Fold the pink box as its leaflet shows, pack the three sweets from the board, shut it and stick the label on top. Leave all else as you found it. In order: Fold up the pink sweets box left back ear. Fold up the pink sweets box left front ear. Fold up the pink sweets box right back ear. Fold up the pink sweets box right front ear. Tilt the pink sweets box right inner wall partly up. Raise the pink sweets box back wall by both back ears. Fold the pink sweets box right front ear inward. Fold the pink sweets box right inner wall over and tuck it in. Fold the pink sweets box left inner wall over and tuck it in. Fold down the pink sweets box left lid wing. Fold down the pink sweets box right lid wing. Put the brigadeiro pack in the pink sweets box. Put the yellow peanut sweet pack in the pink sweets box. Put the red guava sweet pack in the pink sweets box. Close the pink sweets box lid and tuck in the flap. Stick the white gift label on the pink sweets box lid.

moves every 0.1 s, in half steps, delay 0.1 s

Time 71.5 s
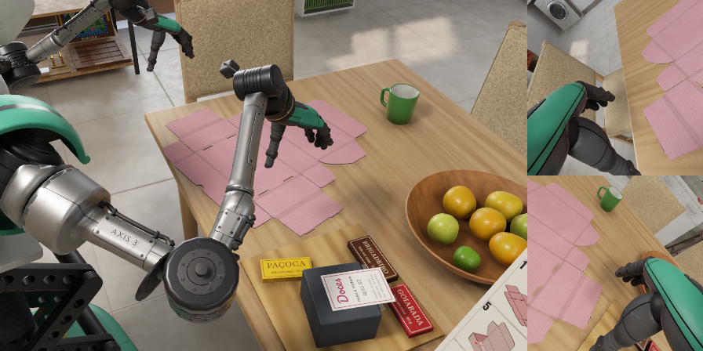C541 R520657450500600501576500565096t515488623i521606624m504606625r487607622l472604602e486638355 L448664548499600500424499435096t515512623i521394624m504394625r487393622l472396602e358661530

hold
B498503496
B493511485
B486522471
B481532459
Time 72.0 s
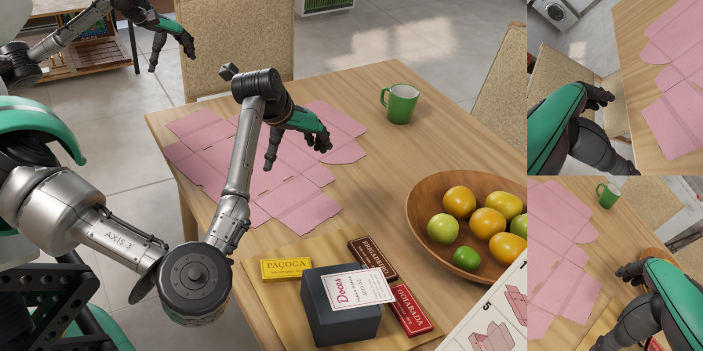C541 R518658446499600501579500562096t515488623i521606624m504606625r487607622l472604602e478638352 L449665546499600500422499438096t515512623i521394624m504394625r487393622l472396602e357661532

B477538451
R494496501 B475541446
B476540447
B479536453
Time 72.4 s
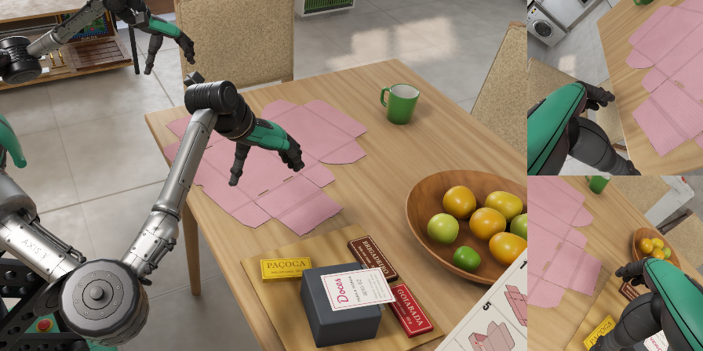C541 R501657431500600501587500550096t515488623i521606624m504606625r487607622l472604602e450638344 L448664541499600500414499450096t515512623i521394624m504394625r487393622l472396602e356661539

B483528464
B489518477
hold
hold
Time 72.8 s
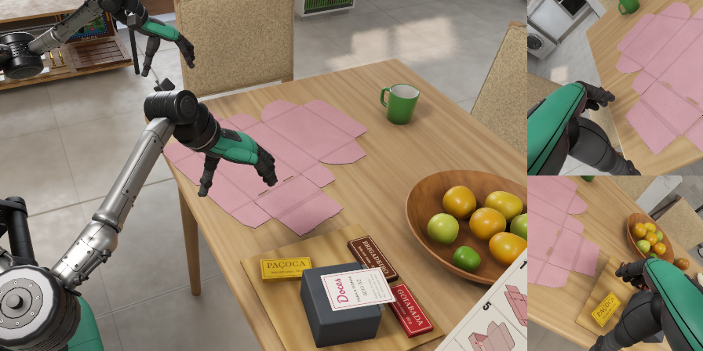C541 R493656425501600500590499544096t515488623i521606624m504606625r487607622l472604602e436638342 L448664539500600500410499456096t515512623i521394624m504394625r487393622l472396602e357661543

hold
hold
hold
hold
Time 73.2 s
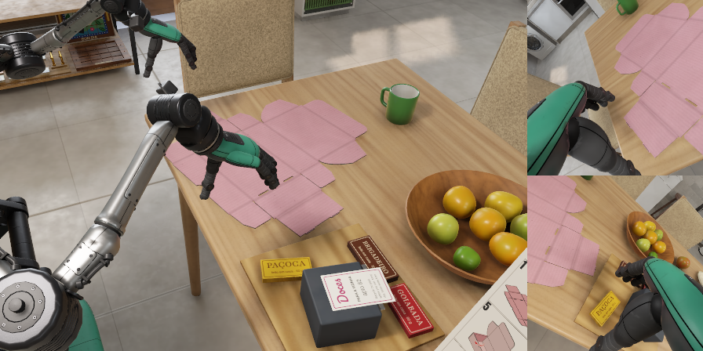C541 R494657425500600501590500544096t515488623i521606624m504606625r487607622l472604602e436638342 L449665538499600500410499456096t515512623i521394624m504394625r487393622l472396602e357661543

hold
hold
R500500500
R498500506504500502500
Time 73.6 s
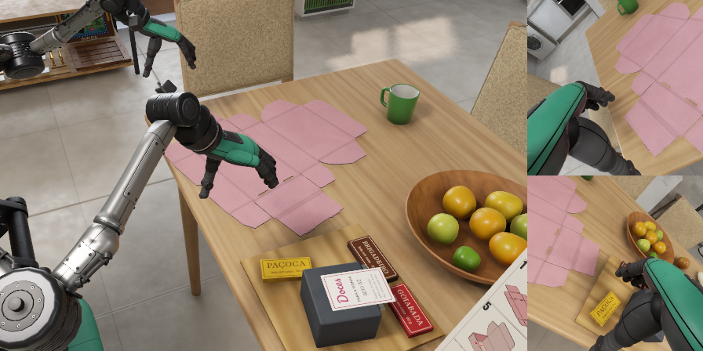C541 R494657425500600501590500544096t515488623i521606624m504606625r487607622l472604602e436638342 L448665538499600500410499456096t515512623i521394624m504394625r487393622l472396602e357661543

R495502513508502506500
R490506524515504511500e502500501
R485508535524506516500e502498501
R481506546532510522500
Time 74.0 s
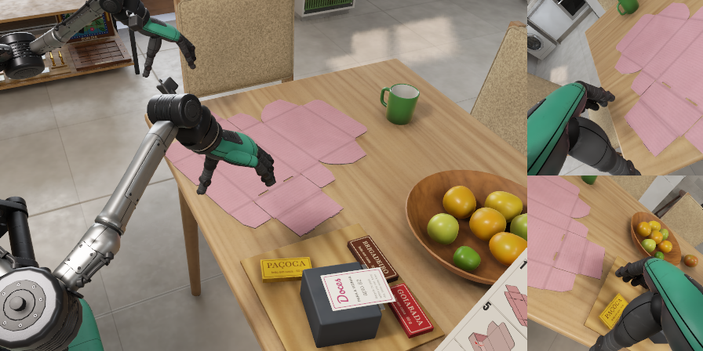C541 R492658430493599511591502542096t515488623i521606624m504606625r487607622l472604602e437638342 L448665538499600500410499456096t515512623i521394624m504394625r487393622l472396602e357661543

R474504556540512530500e501502503
R471502564545516536500e501500503
R469496569551522545500e501498503
R468490576557526554500e501502503
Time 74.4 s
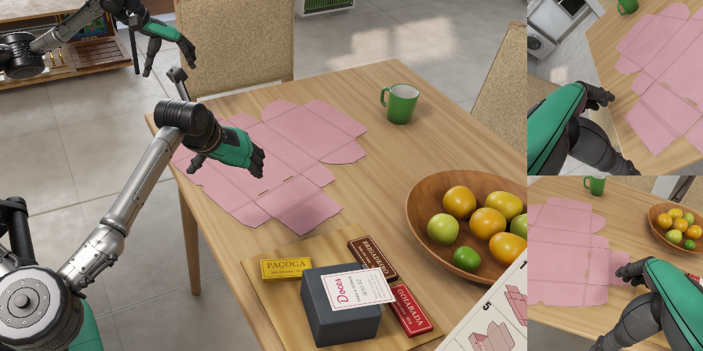C541 R485658444472587541593514533096t515488623i521606624m504606625r487607622l472604602e437638343 L448664538499600500410499456096t515512623i521394624m504394625r487393622l472396602e356661543

R470480576562530563500e503502503
R475468574564536575500e503504503
R488458571564540585500e504504506
R502448564566544595500e503504508
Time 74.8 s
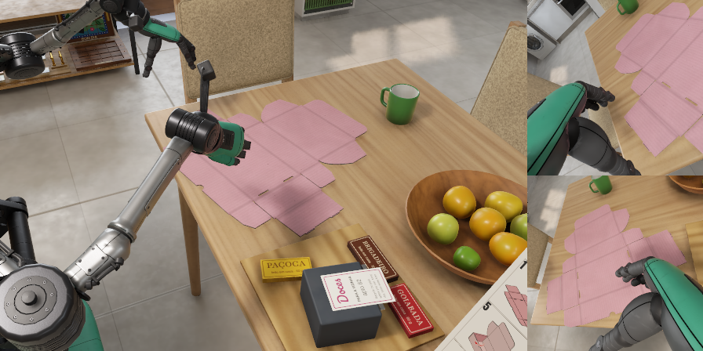C541 R480652459455548575587542525096t515488623i521606624m504606625r487607622l472604602e437639344 L448665538499600500410499456096t515512623i521394624m504394625r487393622l472396602e357661543

R520446552567550604500e502504505
R541450537565554614500e502504505
R562458522566554623500e504504506
R584466507567556630500e505504509
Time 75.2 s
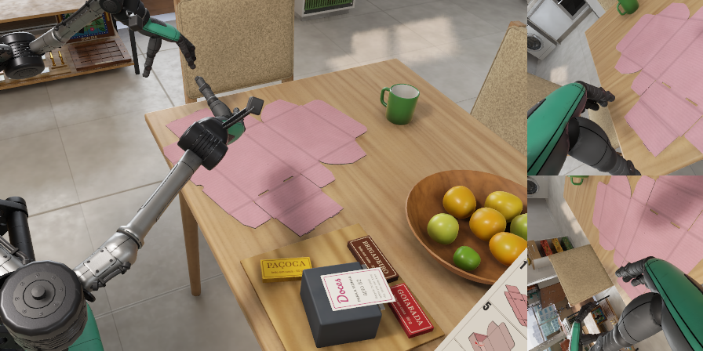C541 R486639469476478595546583531096t515488623i521606624m504606625r487607622l472604602e438640345 L448664538499600500410499456096t515512623i521394624m504394625r487393622l472396602e356661543

R603478493571558636500e506506511
R618484482576556638500e509508519
R627484475583554639500e515512530
R626480475588550637500
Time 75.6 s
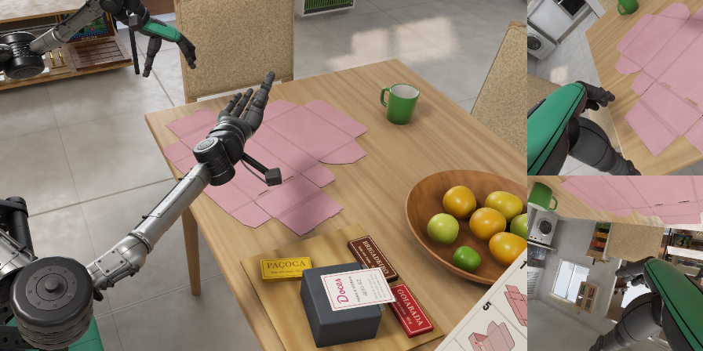C541 R514633466561450561479564574096t515488623i521606624m504606625r487607622l472604602e441642350 L448664538499600500410499456096t515512623i521394624m504394625r487393622l472396602e356661543

R616482477596544633500
R602492484598540628500
R583508494599536626500
R561522504598534623500
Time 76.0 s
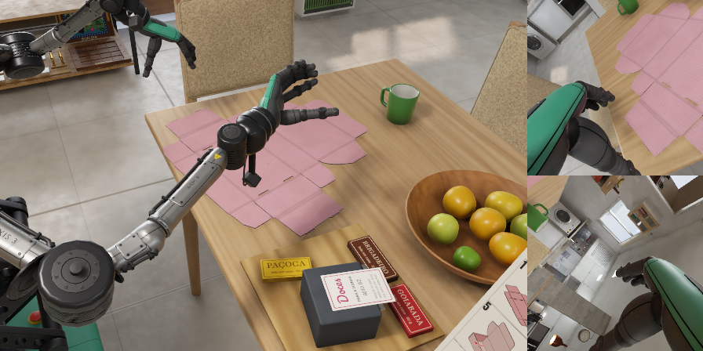C541 R537634461598504518483479596096t515488623i521606624m504606625r487607622l472604602e445644360 L448664538499600500410499456096t515512623i521394624m504394625r487393622l472396602e357661543

R541534515594530622500e518508560
R521542526589530620500e518502560
R509542534579532616500e516500565
R501540535561534604500e515504573
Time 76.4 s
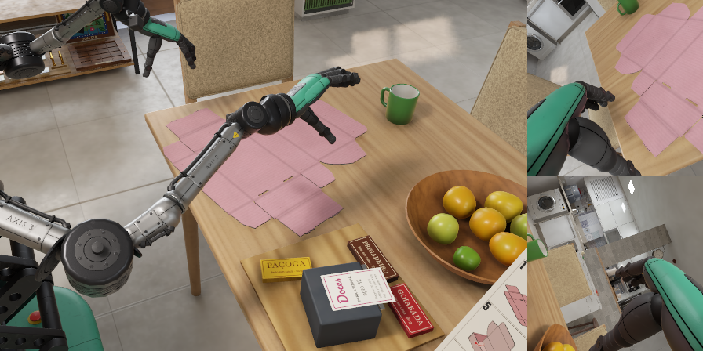C541 R542645465569569522544436564096t515488623i521606624m504606625r487607622l472604602e449645373 L448664538499600500410499456096t515512623i521394624m504394625r487393622l472396602e356661543

R499532523531528582500e511504576
R497530507499518558500e506504574
R495534496480508542500e501504570
R487538490471498533500e499502565
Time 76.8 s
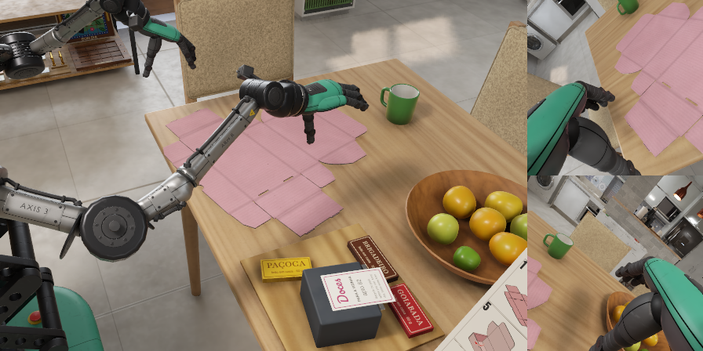C541 R540653468533592520577461550096t515488623i521606624m504606625r487607622l472604602e450645388 L448664538499600500410499456096t515512623i521394624m504394625r487393622l472396602e356661543

R478544491472490531500e498504558
R469542496474484530500e495502552
R465542501478482527500e494500545
R464536504481482525500e495498539
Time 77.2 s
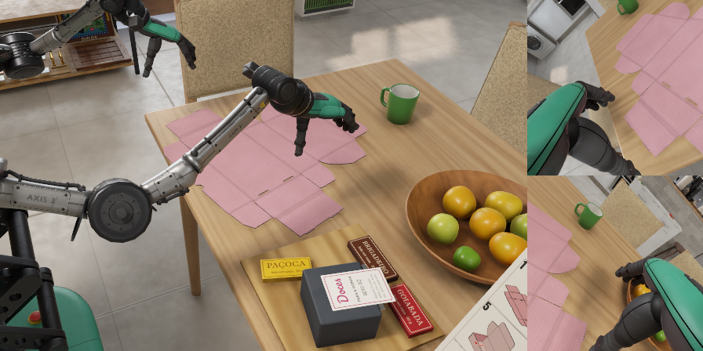C541 R534662467511599505577488563096t515488623i521606624m504606625r487607622l472604602e449646398 L448665538499600500410499456096t515512623i521394624m504394625r487393622l472396602e356661543

R466528503486484522500e496498531
R471522503490486518500e496500524
R479514504495490513500e495500517
R486510503497494507500
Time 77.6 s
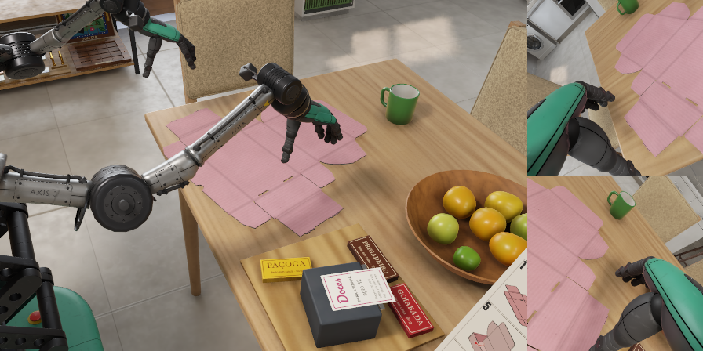C541 R527668467498600498571503571096t515488623i521606624m504606625r487607622l472604602e448646403 L448664538499600500410499456096t515512623i521394624m504394625r487393622l472396602e357661543

hold
hold
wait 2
R508526501500508500500 L519532506500494500500
R516556502500514500500 L538564514499488502500
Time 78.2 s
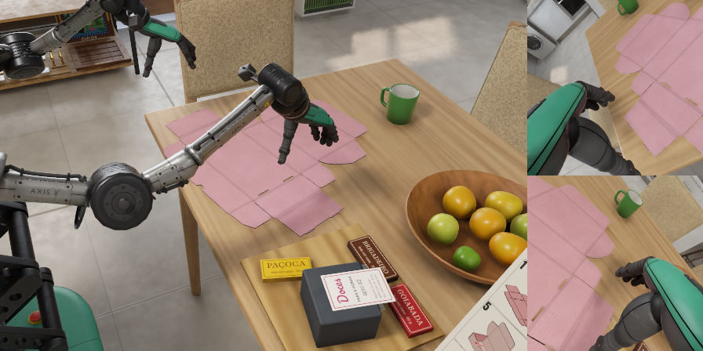C541 R527668467497600497570504571096t515488623i521606624m504606625r487607622l472604602e448646404 L449665538499600500410499456096t515512623i521394624m504394625r487393622l472396602e357662543

R519576506500518500500 L547584517498486504500
R519572506498518499500 L549582518499486502500
R517572505498518499500 L547582517499486502500
R518570503501518498500 L548580516497486501500
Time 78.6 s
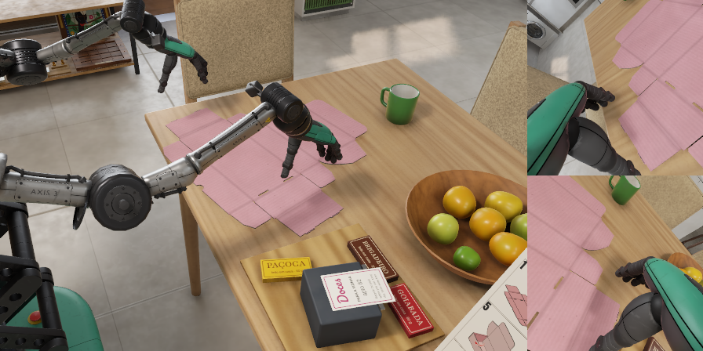C541 R531683468496600497579505562096t515488623i521606624m504606625r487607622l472604602e446649407 L458681542497600499415497448096t515512623i521394624m504394625r487393622l472396602e361665538

R517570505501518498500 L548582516498484499500
R517566505501518498500 L545576517500486500500
R511542505 L528550510
L511518505
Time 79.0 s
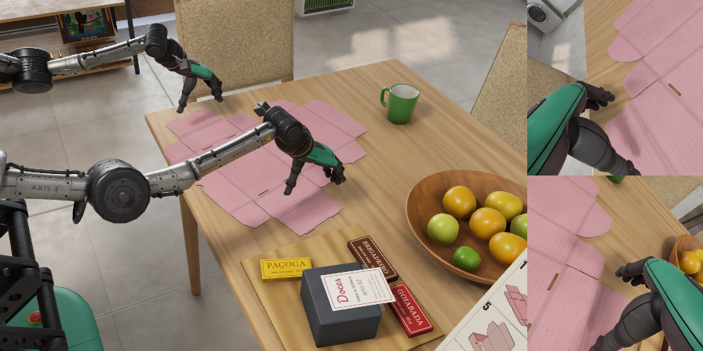C541 R534695469496600498585505553096t515488623i521606624m504606625r487607622l472604602e445648410 L466695545496600497420495441096t515512623i521394624m504394625r487393622l472396602e365667534

R500498500 L502500501501498498500
hold
hold
R500516500500502500500 L500512500
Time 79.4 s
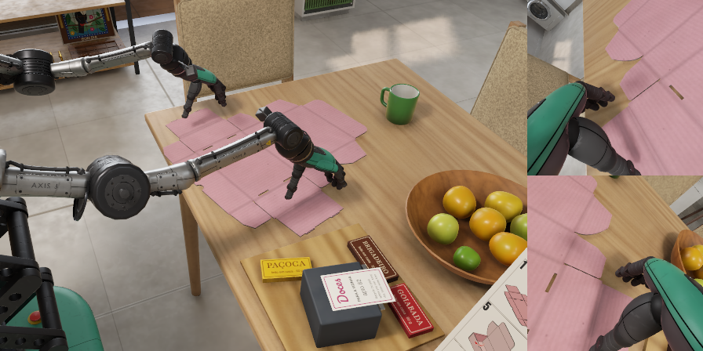C541 R534697469497600498586504551096t515488623i521606624m504606625r487607622l472604602e445648411 L468698545496600497421495439096t515512623i521394624m504394625r487393622l472396602e367667533

R500532500 L499522502
R498540499 L499528502
R498534499 L501526503
R499522497 L501528503
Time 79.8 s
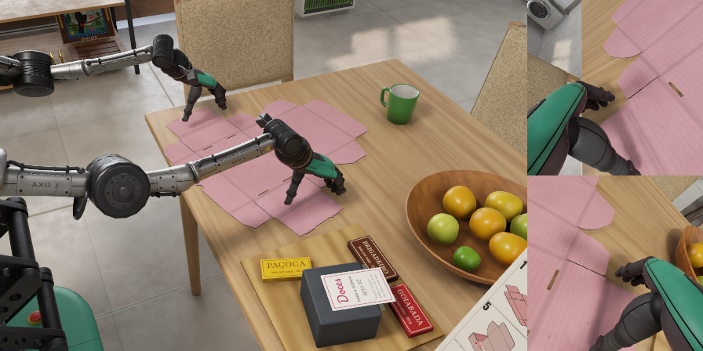C541 R534703469496600498586504550096t515488623i521606624m504606625r487607622l472604602e444648412 L468702546496600497421495439096t515512623i521394624m504394625r487393622l472396602e366668532

L499526502
L500516500
hold
hold
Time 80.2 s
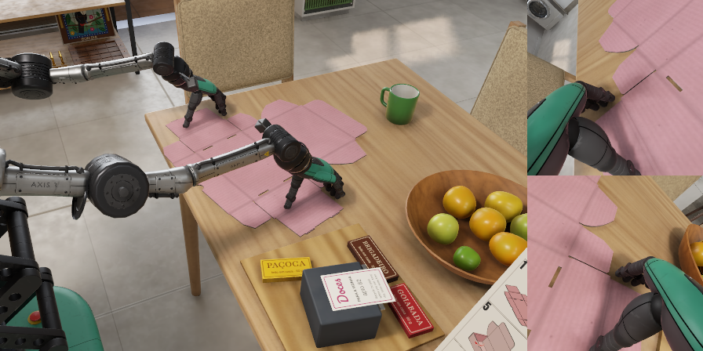C541 R534705469497600498586503550096t515488623i521606624m504606625r487607622l472604602e444648412 L468706546497600497421496439096t515512623i521394624m504394625r487393622l472396602e365669531

R498504495 L498504499
R492502488 L497502497
R475500477 L493502495
R457500467 L490502494499502502500
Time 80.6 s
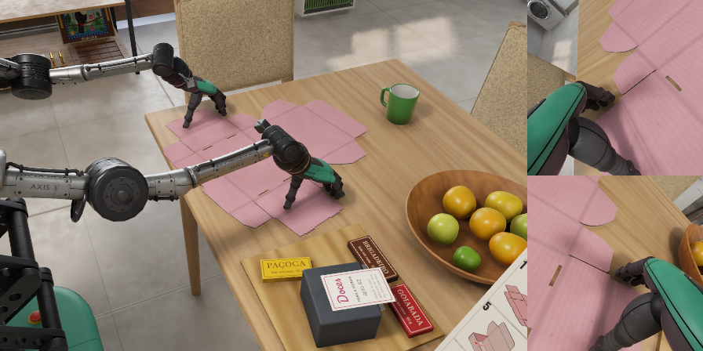C541 R533705468497600498586503551096t515488623i521606624m504608625r487607622l472604602e443654408 L467706546497600498421496439096t515512623i521394624m504393625r487393622l472396602e365669532

R445500462499502502500 L484502491499508502500
R438500461 L477502488499514502500
R437500463m500498501 L470502488499518502500m501503501
R437500463 L465502490499518502500m501504501
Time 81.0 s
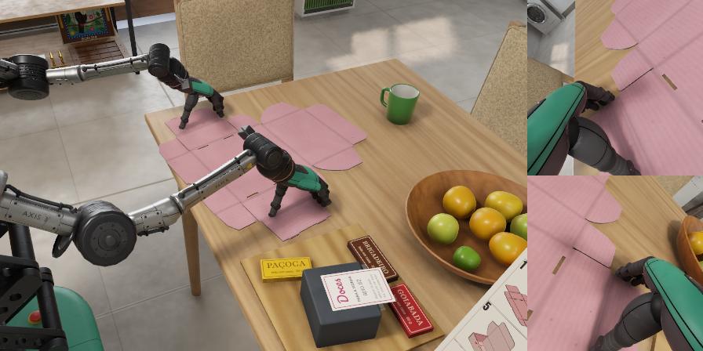C541 R523705461498600498587503550096t515488623i521606624m504608625r487607622l472604602e437668395 L464706544496600498417496444096t515512623i521394624m504391625r487393622l472396602e360670533

R437500463498500504500 L463502489497516501500e459500520
R436500462m500498500 L461502490497514501500m500504501
R437500465m500497500 L461502490499512502500
R436500467 L461502490499512502500
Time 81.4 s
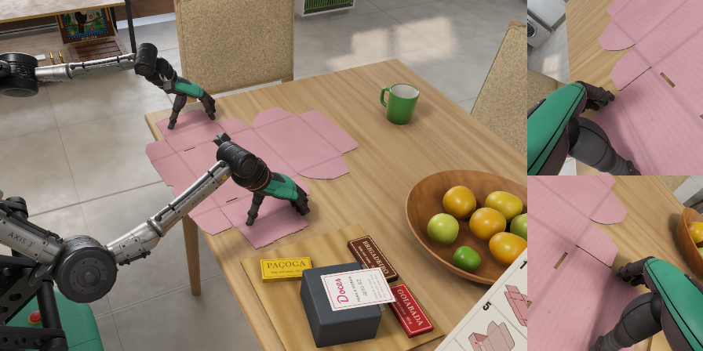C541 R510705453497600498587503550096t515488623i521606624m504607625r487607622l472604602e430675384 L457706542497600498411496454096t515512623i521394624m505393625r487393622l472396602e352671537

R437500465e469520446 L461502490499512502500m499503501
R437500465 L461502490499510502500
R438500467 L461502490499510502500m499503501
R441500471 L463502491499508502500
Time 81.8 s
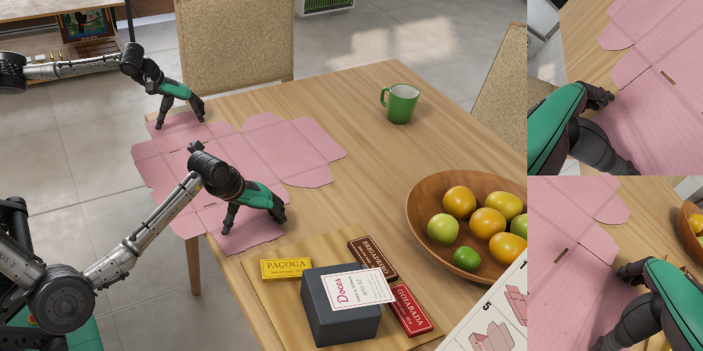C541 R498705446497600498587504550096t515488623i521606624m504606625r487607622l472604602e422679373 L449706540497600499408497460096t515512623i521394624m504393626r487393622l472396602e344671539

R462502482 L476502496499506502500m500504500
R484502491
hold
L500502500
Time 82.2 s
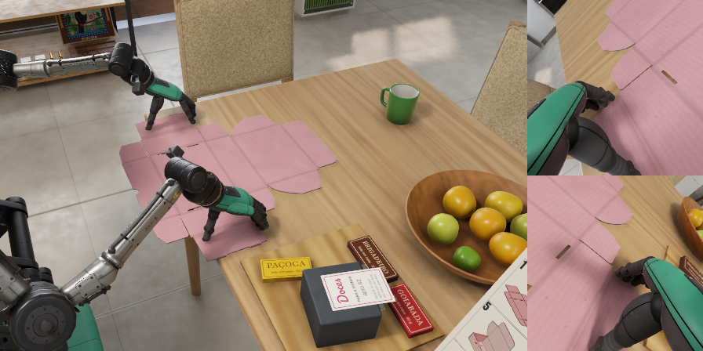C541 R491704443497600498587504550096t515488623i521606624m504606625r487607622l472604602e419680369 L445706539497600499407497464096t515512623i521394624m504395625r487393622l472396602e341670540

R500502500499502502500 Lm500501501
R498504499 Lm500500501
R496506498
R494506498m499498501 Lm500499500
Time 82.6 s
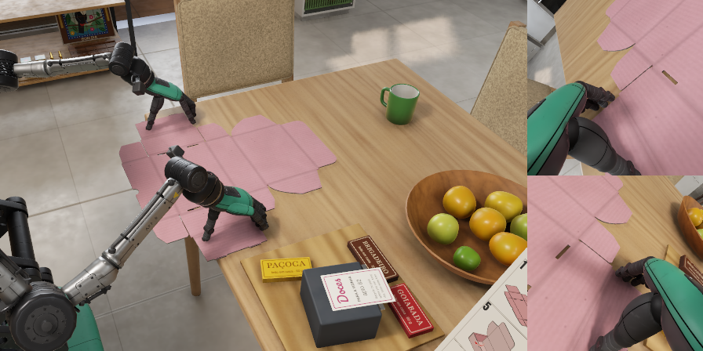C541 R491705443497600498587504549096t515488623i521606624m504607625r487607622l472604602e419680369 L445706539497600499407497464096t515512623i521394624m504395626r487393622l472396602e341670540

R493506497
R492506494
R492504494m500495502 Lm500499500
hold
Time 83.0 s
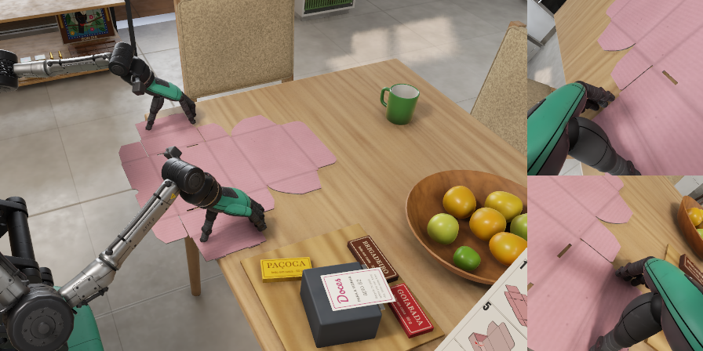C541 R490705442497600498587503549096t515488623i521606624m504609625r487607622l472604602e418680368 L445706539497600499407497464096t515512623i521394624m504395626r487393622l472396602e341670540

R496504498m500494502 Lm500498500
R498506499m500494501
hold
R500502500499498502500t500502501i500497501m500496501r500497500l500498501 L502498501t500498501i500503501m500502500r500503500l500502501
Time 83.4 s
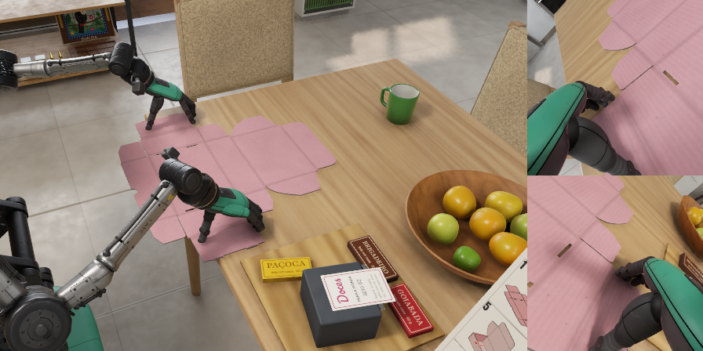C541 R489705442497600498587503549096t515488623i521606624m504608625r487607622l472604602e418681368 L445706539497600499407496464096t515512623i521394624m504395626r487393622l472396602e341670540

R501484503499494502500t500503501i500498501m500497500r500494500l500496502 L517474507499504497500t500492501i500508501m500508499r500508500l500506503
R501466509499488502500t500514503i500493502m500494500 L531450513499512493500t500488501i500511501m500511500r500512500l500508504
R493466521500480500500t500528504i500486503m501490500r500498500l500499501 L538448514498520484500t500487501i500513500m500512500r500512500
R478484532500472500500t501533502i499483503m501489500 L533466509499526478500i500504500m500506501r500505500l500505502
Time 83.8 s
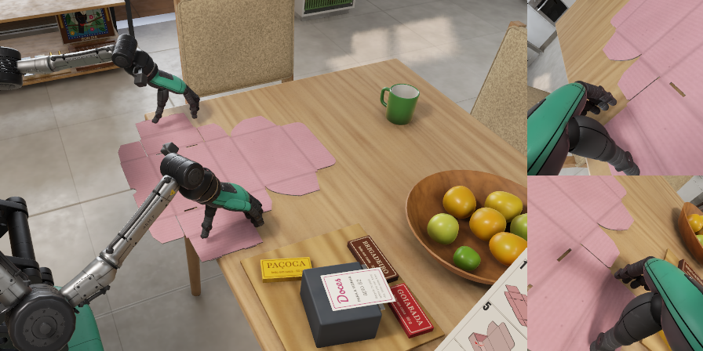C541 R489700444497600497583504556081t515502626i521595627m504601625r488601622l472601604e420679368 L451699540501600498404501471080t515501626i521406625m504405625r488405622l472403606e344668541

R463494547502468501500t500490498i500506498m500501500r500501500 L530480506498530473500i500504500m500505500r500505500l501505502
R454496559503468499500m500505500 L530484502498532473500t500502499i500501500m500501500
R448498567503468499500 L530484500498532473500t500497500i500508500m500505499l500502501
R442500571503468499500t500492498 L530486500500530474500t500500499i500501500m500501500
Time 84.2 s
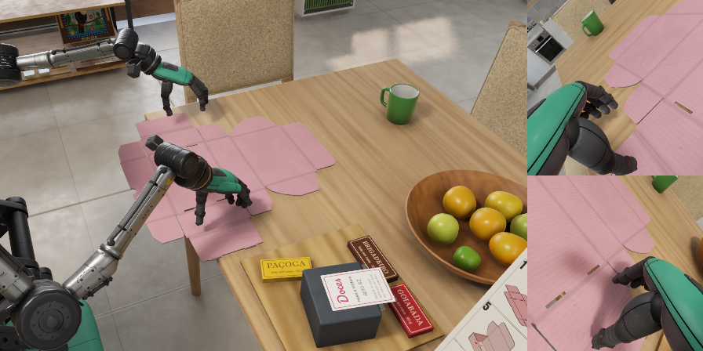C541 R480699455498600498568503573089t515494625i521596627m504601626r488602622l472601604e421680371 L458695541519598495402518492071t515497625i521411625m504410625r488410622l473408608e342667542

R441498573502468501500 L530490500500530474500t500495500i500502500m500501500
R439498572502468501500 L529492499498530473500t500500499i500497500m500499500
R444500567503468499500 L526494500498532473500
R448500563503468499500 L525496502498532473500
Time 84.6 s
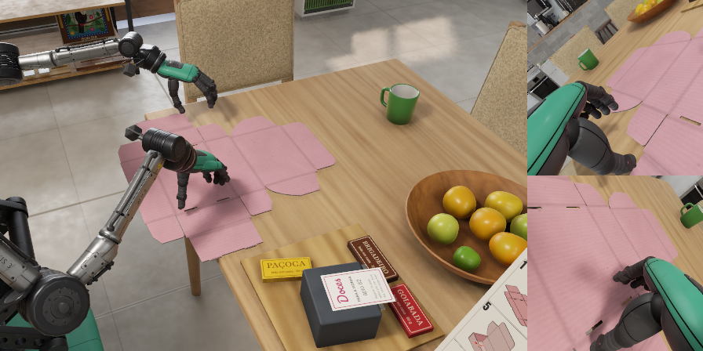C541 R468699469499600498550502587092t515492624i521597627m504602626r488602622l472601604e422681378 L464693541534593489407536513069t515495624i521411626m504411625r488410622l472408608e343667542

R457500551503468499500 L524498504498530473500
R469500539503470499500 L523498507498530473500
R483510521503476499500 L521500511497532475500
R492518510500484500500 L520508515497532475500
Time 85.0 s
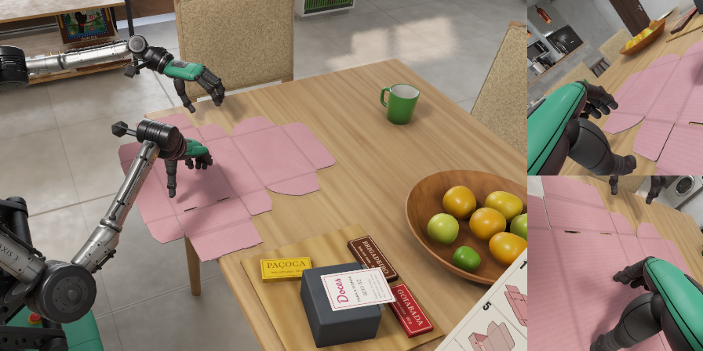C541 R461700478501600500531500595092t515492624i521597627m504602626r488602622l472601604e423680382 L469693542547586478420552531070t515496624i521410626m504411625r488410622l472408608e349669539

R497530501 L521528517495532476500
R500532500500498500500 L519544517491530479500
R501524498 L513534510493520486500
Ri500506498
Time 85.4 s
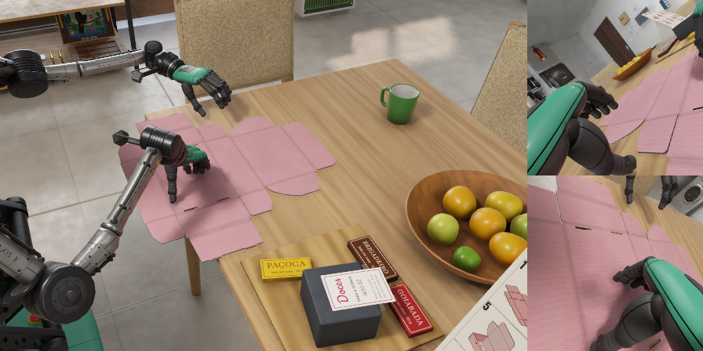C541 R461705478501600500528500596091t515492624i521597627m505601625r487602622l472601604e422681381 L473698544553576464436564542070t515496624i521410626m504411625r488410622l472408608e363668534

R499508497i500507498 L499502502
Ri500507497
Ri501506497m499500500
Ri500502499
R498506499500500496500i500501499
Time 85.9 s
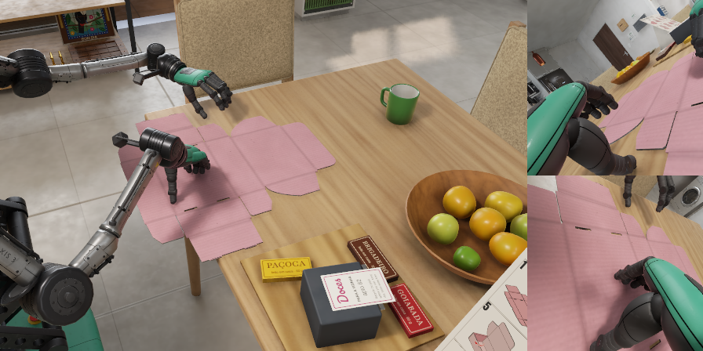C541 R461705478501600501528499596093t515492624i521600626m504601625r487602622l472601604e422681381 L473699544553577464437564543070t515496624i521410626m504411625r488410622l472408608e363668534

R496506498506502485500i500502499
R494506500510502476500i501504499
R492504499512502472500i501505498
R494504498510500476500t501502501m500501501
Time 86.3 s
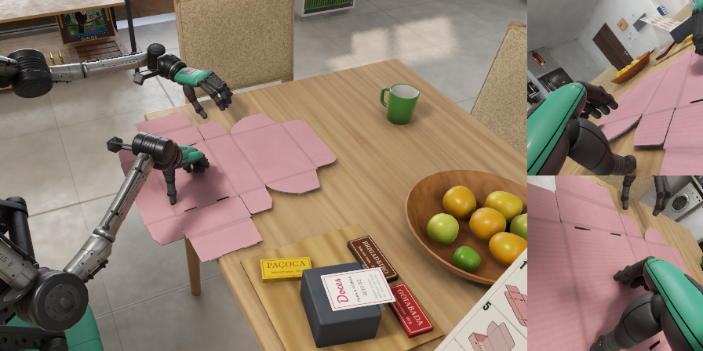C541 R460705478510599505528493596094t514491624i521599626m503601625r488602622l472601604e419682378 L473699544553577464436564543070t515496624i521410626m504411625r488410622l472408608e363668534

Ri500502499
R500504500t501503501i500502499 L503500493
Rt501504501i500504499 L507500477
Rt501509503i500501500m501499500 L513500464
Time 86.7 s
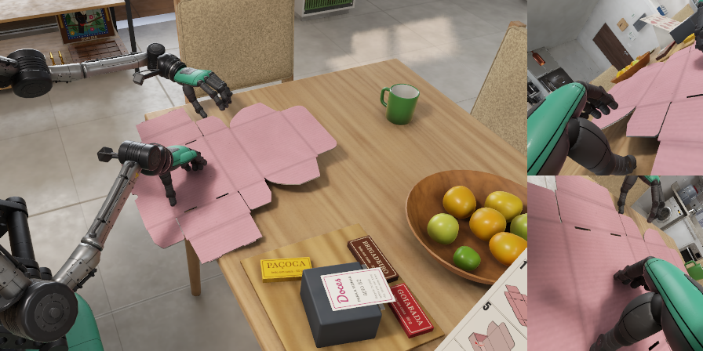C541 R460705479521597509527486595095t514490624i521598626m503602626r487602622l472601604e416683375 L474699543553577464436564543070t515496624i521410626m504411625r488410622l472408608e363669533

Rt501517504i500497501m501496500 L514498460
Rt501521504i500493502m501495500 L514500460
L514500462
R502506501498502506500m500497500 L512500470
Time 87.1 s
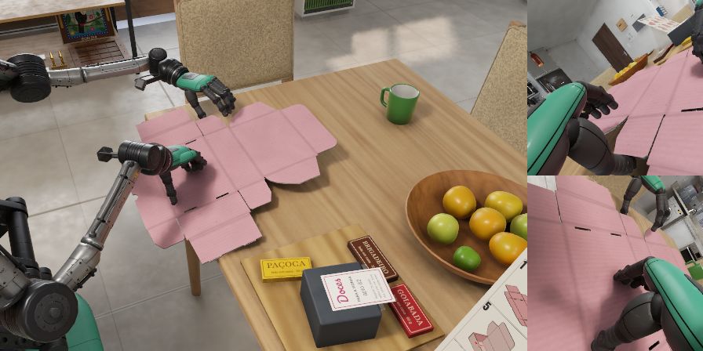C541 R460705478521597509527486595086t514498626i521597627m504600626r487602622l472601604e416683375 L476699536553577464436564543070t515496624i521410626m504411625r488410622l472408608e362671532

R504508502494502515500t501508501i500499500 L508500482t502499501
R506508502491500520500t501504500i500501500 Lt503498501
R507510503490500524500t501501500i500502499
R507510503489500526500t501498499i500503499m500501500 Lt504497501
